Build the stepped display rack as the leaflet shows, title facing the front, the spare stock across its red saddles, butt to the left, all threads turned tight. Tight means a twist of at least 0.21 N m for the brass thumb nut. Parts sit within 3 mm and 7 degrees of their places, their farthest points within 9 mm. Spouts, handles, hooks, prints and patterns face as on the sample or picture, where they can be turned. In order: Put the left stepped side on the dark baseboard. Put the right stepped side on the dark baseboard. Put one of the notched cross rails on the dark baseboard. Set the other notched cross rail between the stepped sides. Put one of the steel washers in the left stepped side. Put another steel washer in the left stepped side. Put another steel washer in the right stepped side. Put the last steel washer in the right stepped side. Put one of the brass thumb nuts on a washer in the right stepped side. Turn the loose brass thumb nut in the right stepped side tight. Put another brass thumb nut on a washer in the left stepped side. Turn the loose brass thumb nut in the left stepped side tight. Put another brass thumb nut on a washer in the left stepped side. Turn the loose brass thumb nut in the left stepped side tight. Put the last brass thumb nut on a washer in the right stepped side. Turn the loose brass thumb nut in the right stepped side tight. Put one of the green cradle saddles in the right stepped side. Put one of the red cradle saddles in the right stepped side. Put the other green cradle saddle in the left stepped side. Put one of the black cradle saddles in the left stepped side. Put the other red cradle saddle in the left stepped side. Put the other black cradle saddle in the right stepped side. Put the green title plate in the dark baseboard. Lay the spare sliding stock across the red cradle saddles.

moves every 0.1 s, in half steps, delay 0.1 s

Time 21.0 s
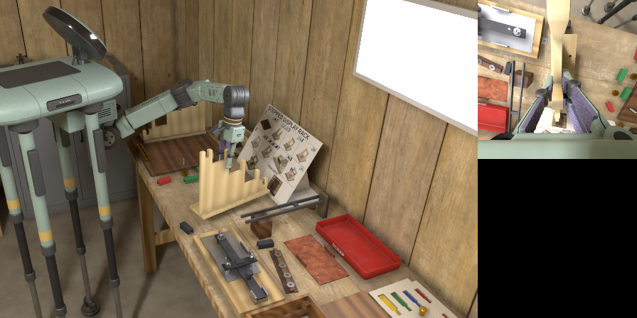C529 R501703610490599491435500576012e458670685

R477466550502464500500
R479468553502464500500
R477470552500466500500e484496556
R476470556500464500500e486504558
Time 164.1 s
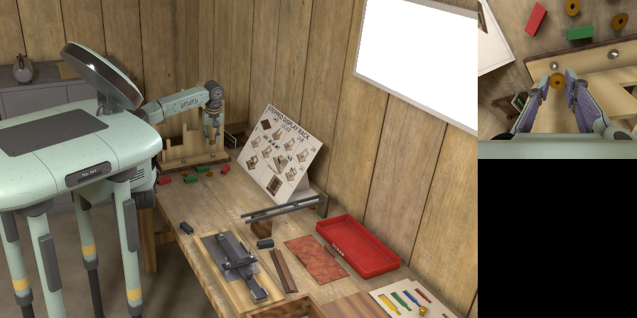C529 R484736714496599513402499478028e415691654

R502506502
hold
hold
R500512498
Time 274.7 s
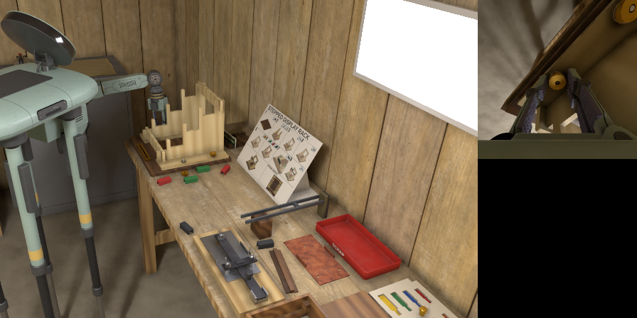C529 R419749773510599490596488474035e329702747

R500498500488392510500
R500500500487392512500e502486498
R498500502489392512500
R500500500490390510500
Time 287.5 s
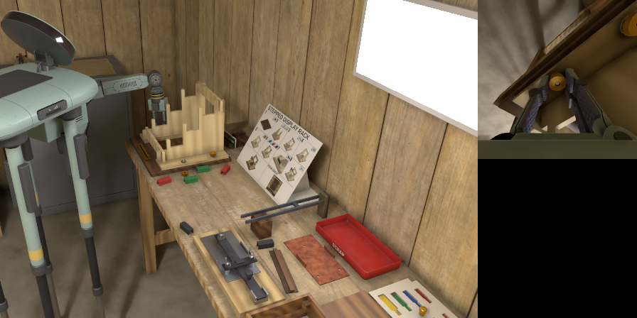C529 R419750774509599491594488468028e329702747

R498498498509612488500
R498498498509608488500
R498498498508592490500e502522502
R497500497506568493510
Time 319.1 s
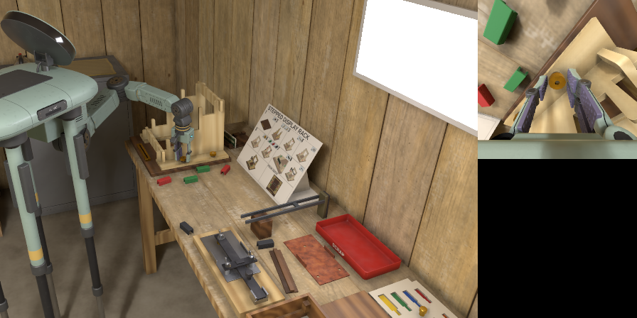C529 R453749700499599514406494533035e379690742

R500500500501388484500
R500500500501390484500
R500500500501388484500
R500498500499388484500
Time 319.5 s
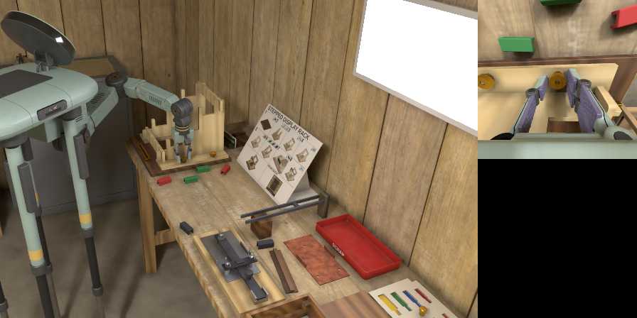C529 R453749700499599514412506454035e379685741

R500500500499390484500
R500500500501388484500e502508502
R500500500501392486500e503518505
R500500500501408488500
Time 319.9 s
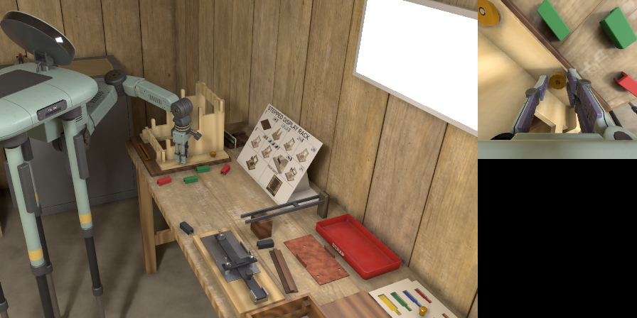C529 R453749699499599514475513404035e378683740

R500500500500430490500
R500500500501460494500
R500500500500486498500
R500500500
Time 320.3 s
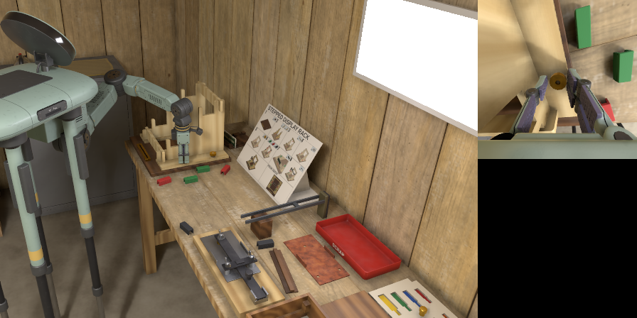C529 R453749700499599514518514403035e378682740

hold
R500500500500502500489
R500500500500508502500
R500500500499522504500
R500500500500556508500
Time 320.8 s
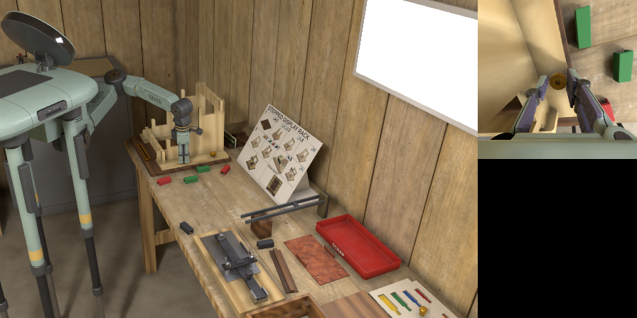C529 R453749700499599514516514402032e378682740

R500500500499590512500
R500500500499606514500
R500500500499610516495
R500500502501610516500
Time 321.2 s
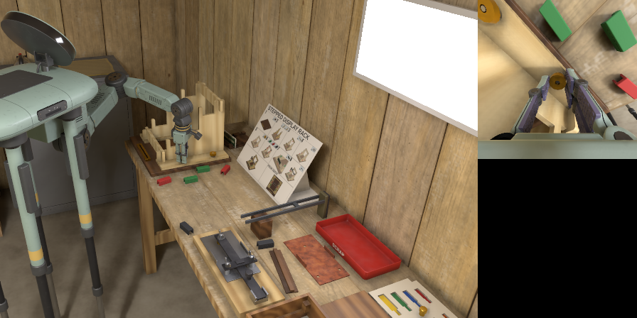C529 R453749700499599514459512410028e378686741

R500500502499610516500
R498498502499612516500
R498498502499612516500
R498498502501610516500
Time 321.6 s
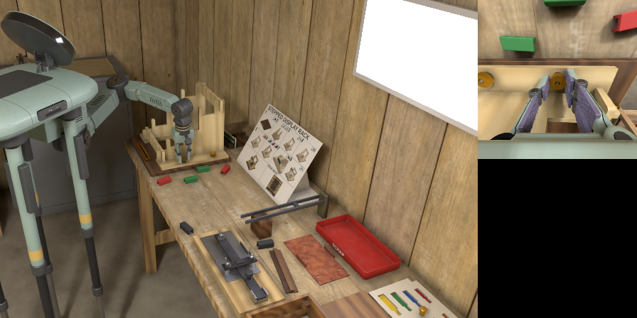C529 R453750699499599514405503469028e379690742

R498498502501612516500
R498498502501612516500e505520503
R498500502500610518500
R498500502500608518500
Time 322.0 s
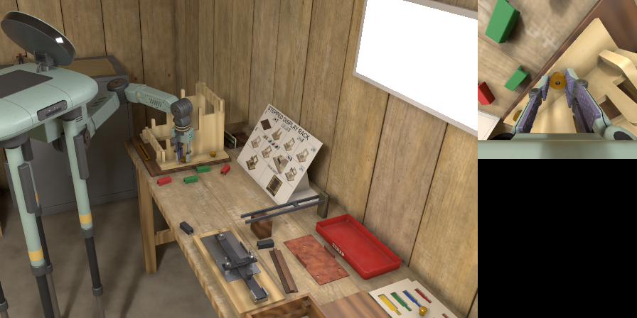C529 R454749699500599513414493550028e379694743

R498500502501610516500e500492498
R497500503501608516500e499480496
R499500504503608517500
R499500504503592513500
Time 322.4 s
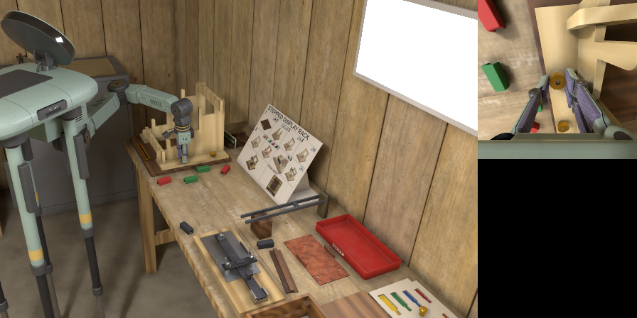C529 R453750699499599513478488597028e379694743

R499500504502568509510
R499500504501530504507
R500500502500492500500
R500500500502446492500
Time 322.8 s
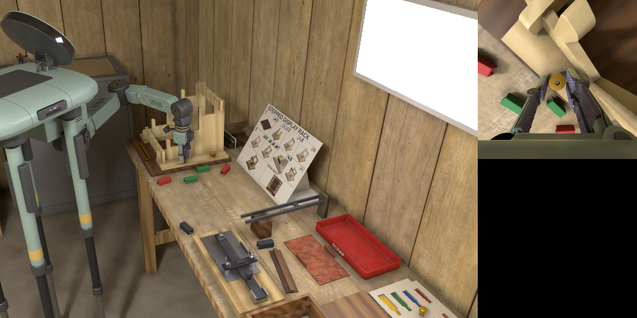C529 R453750700499599514528487595035e380695743

R500500500503408488500
R500498500501394486500
R500498500501392484500
R500500500501390484500
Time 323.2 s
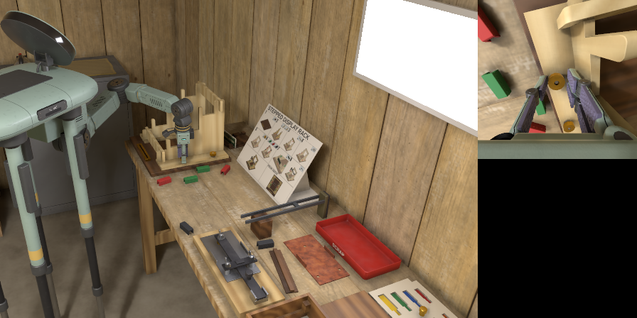C529 R453749700499599514471486595035e379692742

R500500500501390484500
R500500500501392484500
R500500500499392484500
R500500500499388484500
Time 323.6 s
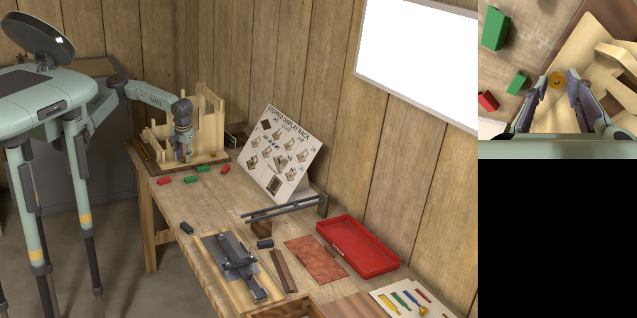C529 R453749700499599515410493543035e379688741

R500500500501388486500
R500500500501390486500
R500500500501390484500
R500500500501390484500e499510504
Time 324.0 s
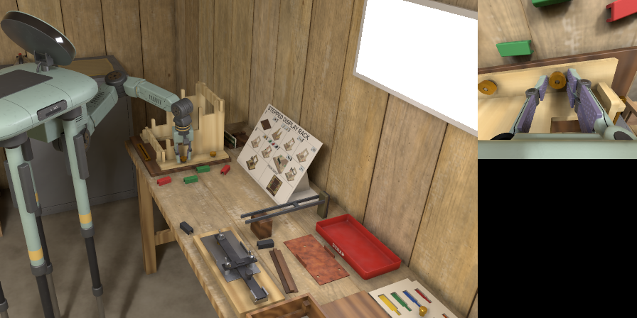C529 R453750700498599514407504462035e378683740

R500500500501392484500
R500500500501392484500
R500500500501392484500e497488497
R500500500501406486500e501518506
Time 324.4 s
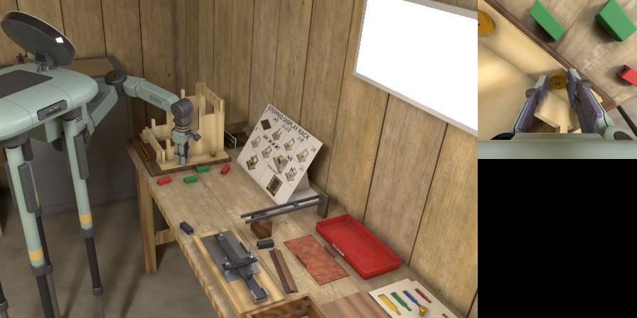C529 R453750700499599514464513407035e378682740

R500500500500430490489
R500500500e501512504
R500500500500508502500e503510503
R500500500498554508500
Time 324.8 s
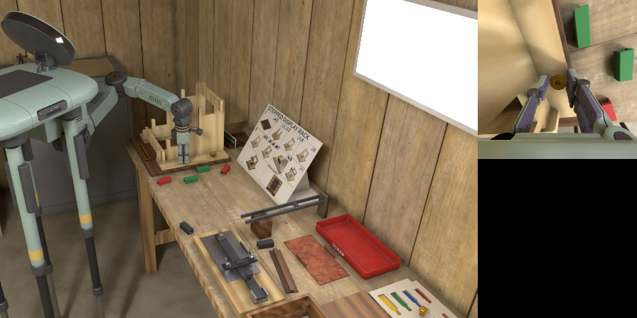C529 R453749700499599514515514402031e378685740

R500500502499590512500
R500500502501608515500
R500500502501610516495
R500500502501610516500
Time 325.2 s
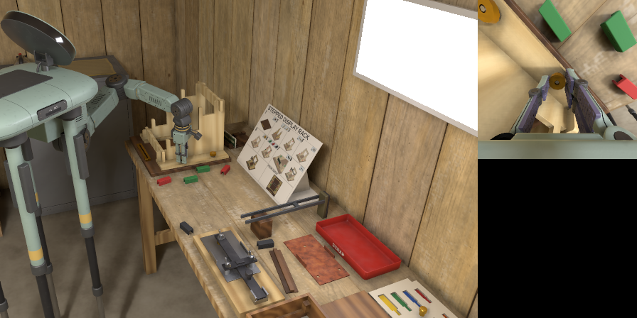C529 R453750699499599514459512410028e379688741

R500500502499610516500
R500500502499612516500
R500500502501612516500
R500500502501610516500e505522503
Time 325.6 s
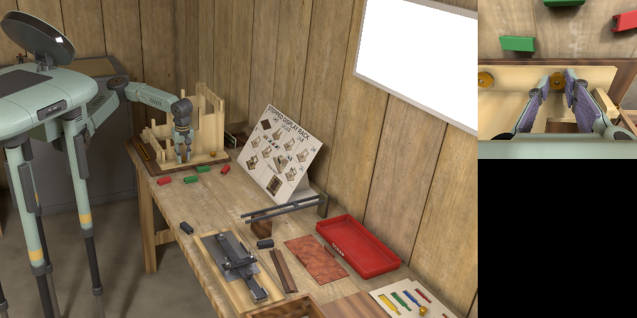C529 R453750699499599513405503470028e379692742

R500500502499610516500
R500502502499610516500
R500502502501612516500e504504499
R500502502503612517500e501478494
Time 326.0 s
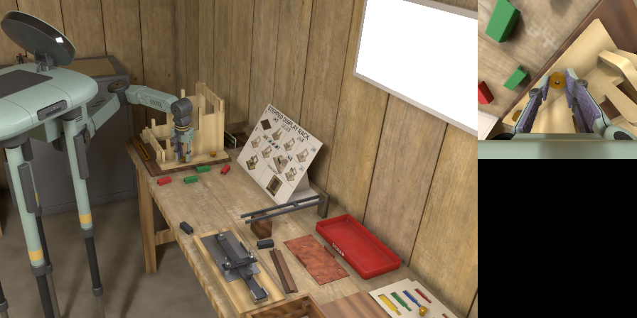C529 R453749699500599513413494548028e380696743

R500502502503610517500
R498502502501608516500
R498502502501608516500
R498502502501590515500
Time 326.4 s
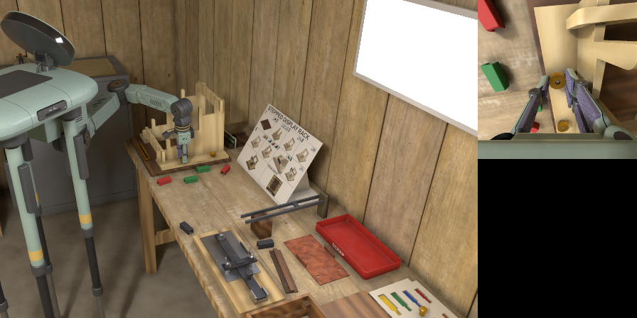C529 R453750699500599513478487597028e379695743

R500502502502570511500
R500500502501540506500
hold
hold
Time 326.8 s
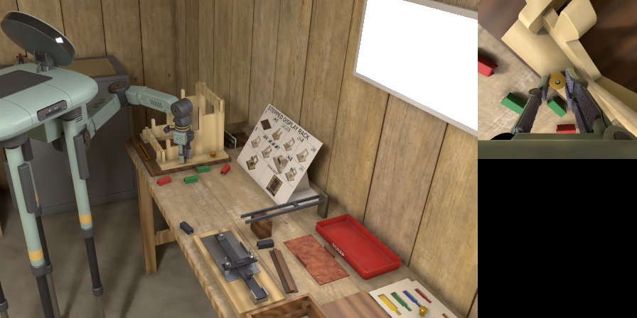C529 R453750699499599513530487595028e380696743

R499500504502500500500
hold
R499500504502498500510
R499500504502490500507
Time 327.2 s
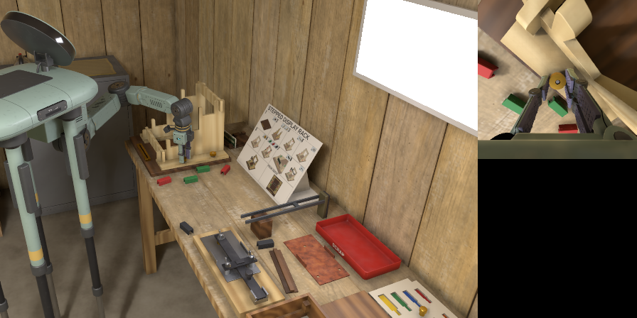C529 R453750699499599513531488594028e380696743

R499500504502478498500
R500500500502444492500
R500500498501408486500
R500500500501392484500
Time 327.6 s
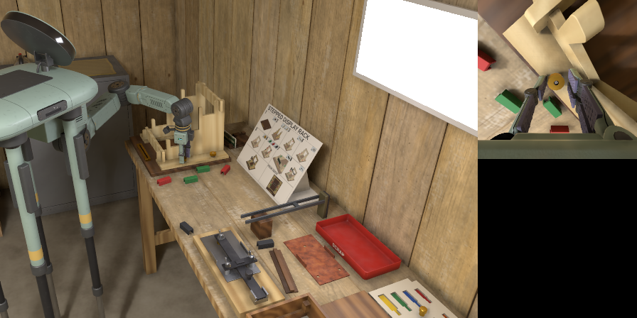C529 R453750700499599514511486598038e380695743

R500500500501392486500
R500500500501392486500
R500500498501388484500
R500500500501390484500
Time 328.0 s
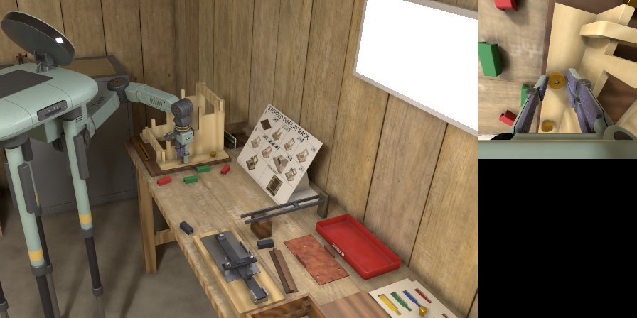C529 R453750700499599514435488575035e380691742

R500500500499390484500
R500500500499390484500
R498500500501390484500
R500500500501388484500
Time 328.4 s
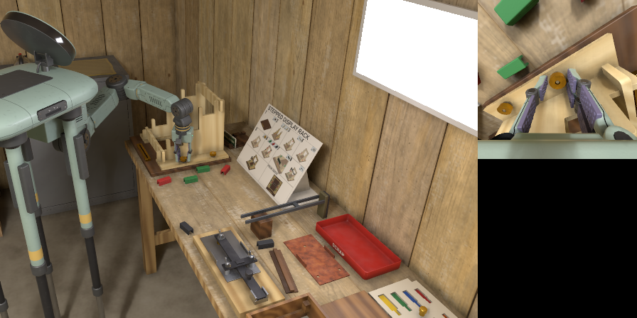C529 R453750700499599514400498503035e379687741

R500500500501390484500
R500500500501390486500
R500500500499390485500e498492498
R500498500501390484500e501516506
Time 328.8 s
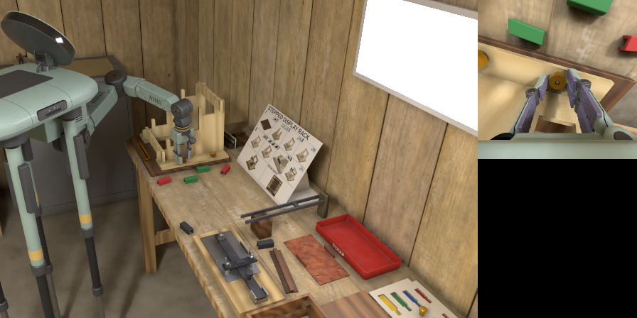C529 R453750700499599514430509429035e378682739

R500500500501392484500
R500500500501406486500
R500500500500430490490
hold
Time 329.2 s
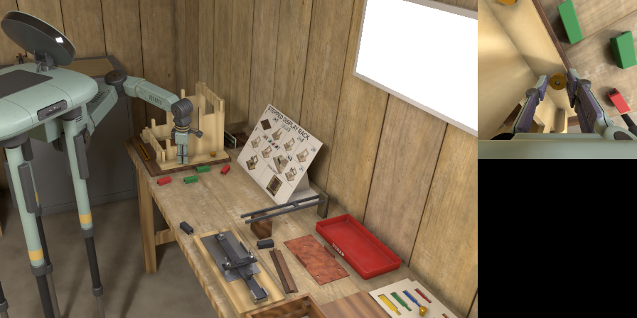C529 R453750700499599514501514401035e378683740

R500500500500508502500
R500500500500556508500
R500500502499592512500e505526507
R500500502499608514494
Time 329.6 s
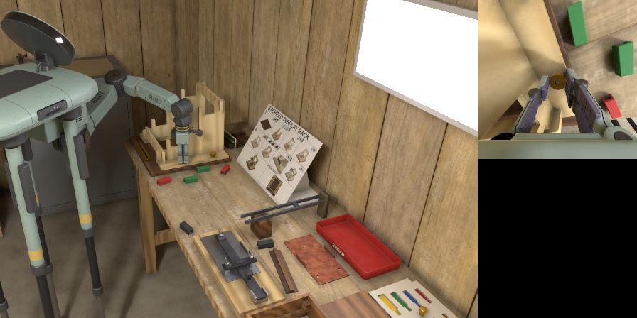C529 R453750700499599514498514401029e378683740

R500500502499610516500
R500500500501608516500
R500500500501610516500
R500498502499612516500
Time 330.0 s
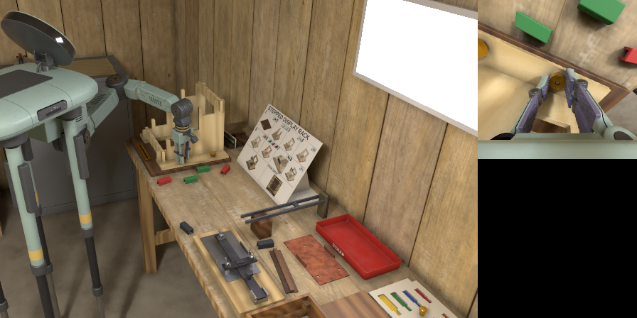C529 R453750700499599514426509433028e379688741

R500498502499612516500
R498498502499610516500
R498498502501610516500
R498498502501610516500
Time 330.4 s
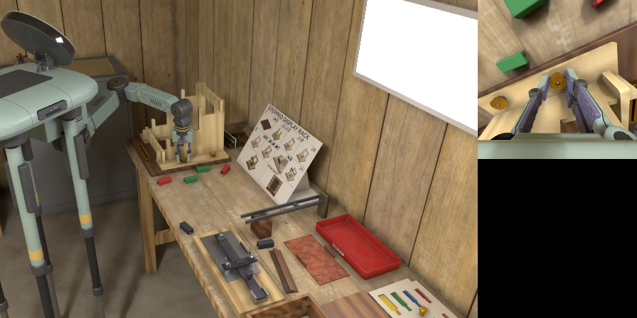C529 R453750700500599513401498510028e379692742

R498498502501608516500
R498498502501610516500e506518501
R498498502502612519500
R498498502502612519500e503480495
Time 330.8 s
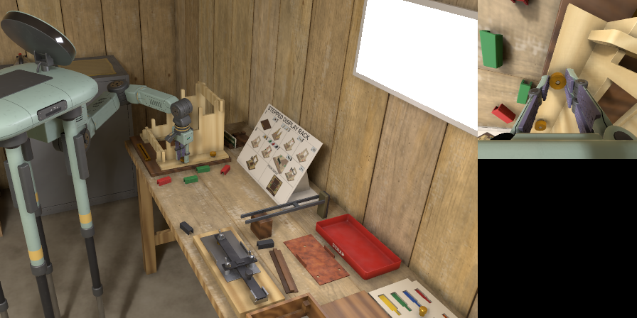C529 R454750699500599513440490579028e379696743

R498498502503608517500
R497498503501592513500
R497498503502568511510
R499498504501530504507
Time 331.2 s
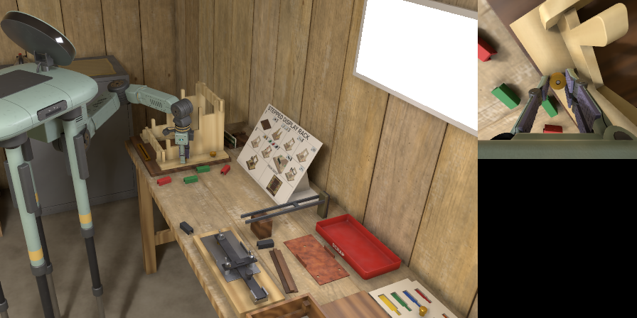C529 R453750699499599513514487598028e380695743

R500498502500492498500
R500500500501446494500
R500502500501408488500
R500500498501394484500
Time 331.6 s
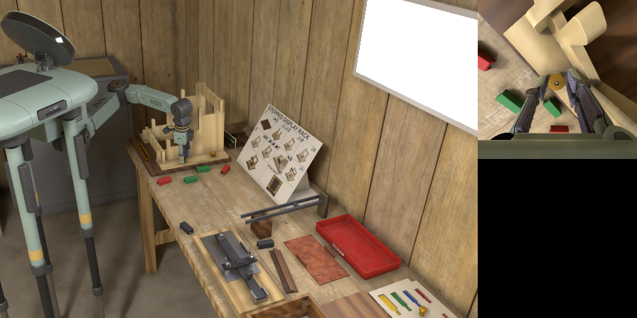C529 R453750700499599514510486599035e380694743

R500500500501392486500
R500500500501390486500
R500500500501388484500
R500500500501390484500
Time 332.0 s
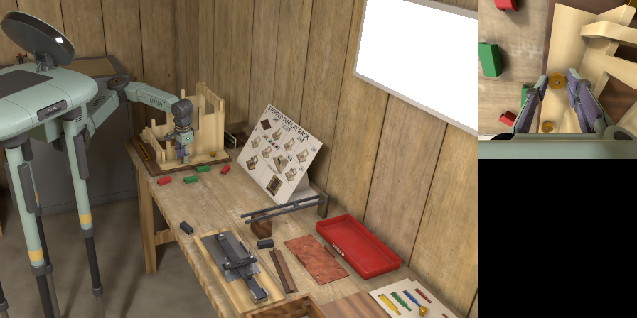C529 R453750700499599514435488575035e379690742

R500500500499392484500
R500500500501390484500
R500500500501392486500
R500498500501390484500
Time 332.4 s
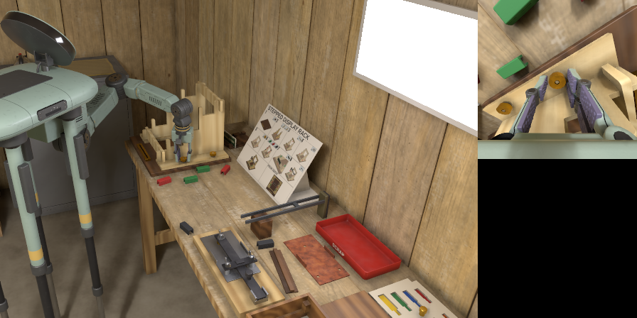C529 R453750700499599514400499503035e378686741

R500500500499390484500e495486497
R500500500499388484500e499510504
R500500500501392486500
R500500500501390486500
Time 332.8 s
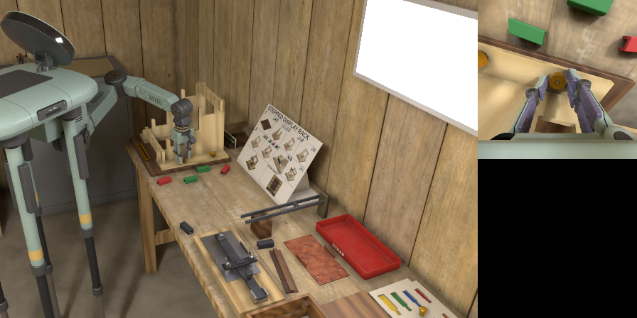C529 R453750700499599514431509429035e378684740

R500500500501394484500e499488496
R500498500501410486500e501518506
R500500500500430490500
R500502502501460496500e502510502
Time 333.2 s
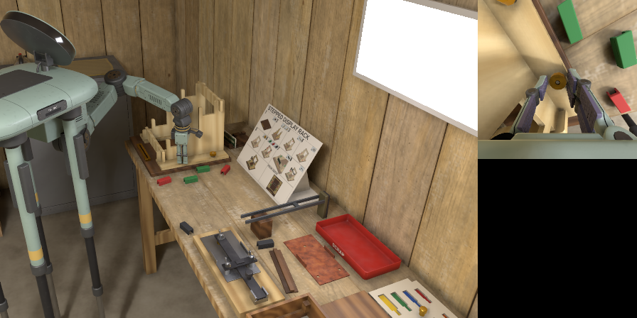C529 R453750700499599514500514401035e378684740

R500500500500488498500
R500500498500498500500
R500500500
R500500500500502500490
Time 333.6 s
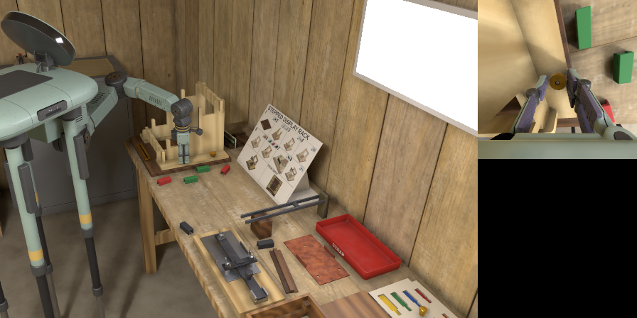C529 R453750700499599514518514403035e378685740

R500500500500508500500
R500500500499522504500
R500500502500556508500
R500500502499590512500
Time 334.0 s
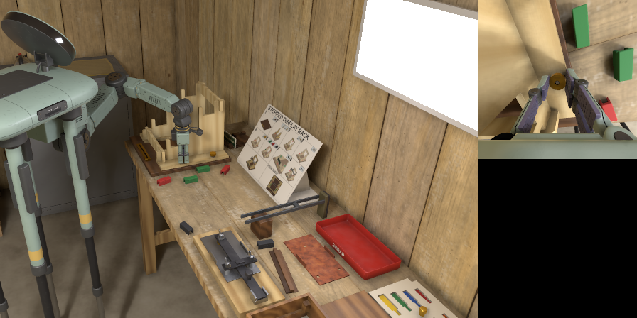C529 R453750699499599514511514402029e378685740

R500500502499606514495
R498500502501608516500
R498500502501612516500
R498500502501612516500
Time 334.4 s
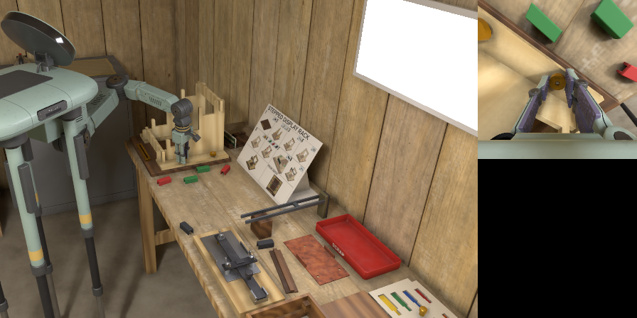C529 R454750699499599514441511420028e379689741

R498498502501612516500
R499498504501610516500
R499498504501610516500
R499498504501608516500e505520503
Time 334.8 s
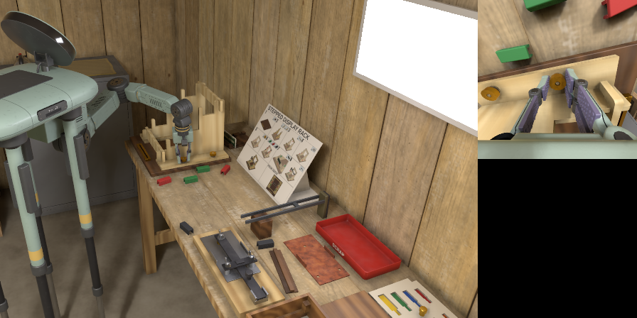C529 R453750699500599514400501491028e379692742

R499498504501608516500
R499498504501608516500
R499498504501608516500e499480496
R499498504501608516500
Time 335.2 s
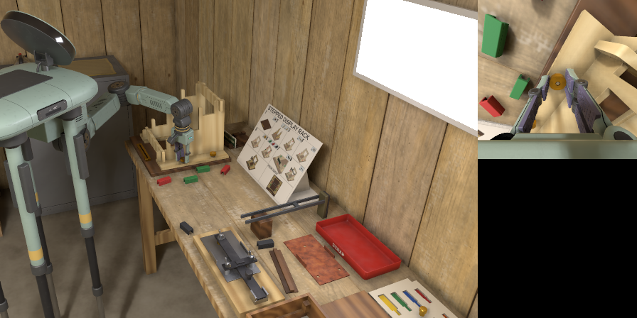C529 R453750699500599513426491566028e380696743

R499498504503610515500
R501498504503608515500
R501498504501590513500
R502498502502570511510
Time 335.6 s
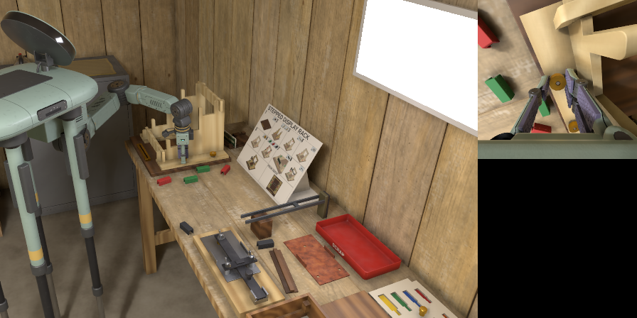C529 R453750699499599513498487599028e380695743

R502498502501532504507
R502498502502492498500
R500500500502450492500
R500500500503418488500
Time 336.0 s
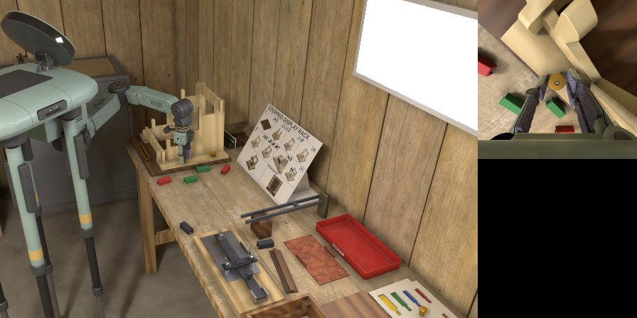C529 R453750700499599514524487596035e380696743

R500500500501404488500
R500500500501400486500
R500500500501400486500
R500500500501398486500
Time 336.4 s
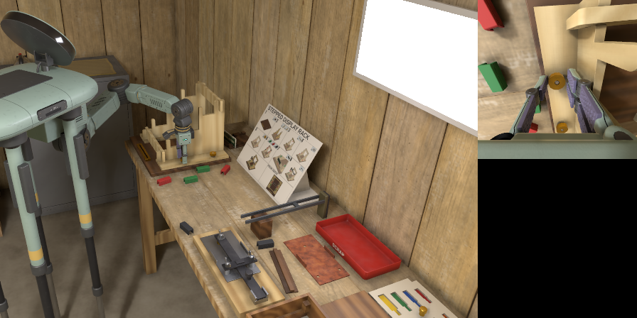C529 R453750700499599514458487590035e380693742

R500500500501400486500
R500498500501402486500
R500498500501400486500
R500500500501400486500
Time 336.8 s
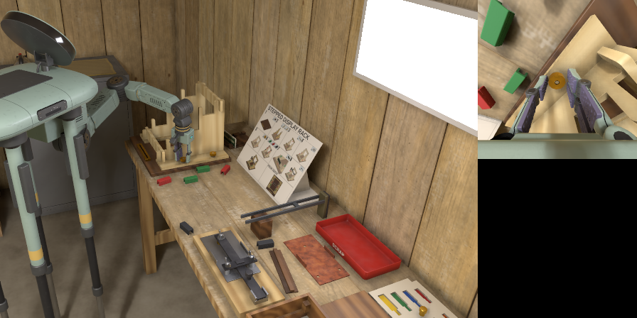C529 R453750700499599514407493536035e379689741

R500500500501400486500
R500500500501402486500
R500500500501400484500
R500500500501400486500
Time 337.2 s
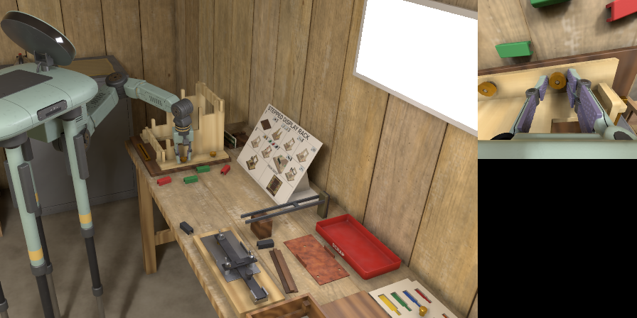C529 R453750700499599514407504464035e379685740

R500500500501418488500
R500500500500438492490
R500500500499472496500
R500500500500508500500
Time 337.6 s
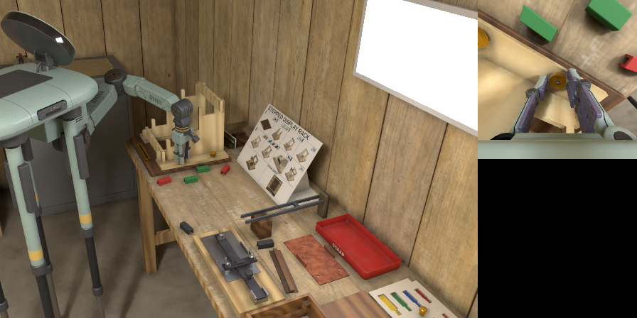C529 R453750700499599514445511417035e378681739

R500500500501550506500
R500500502499584512490
R500500500499598514500
R500500500499600514500
